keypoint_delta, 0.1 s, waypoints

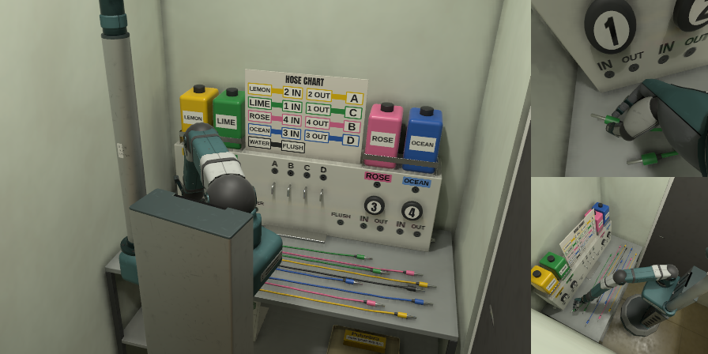R -323 1013 1690, -71 65 26, 62 40 67, 6, tips 16 27 124, 17 53 125, 6 45 62. Base. Camera 1072, 0 45 89, 100 -1 0

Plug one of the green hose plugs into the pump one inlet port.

R506500502500489521494488507t502512497i502489496m500500500 B501500499
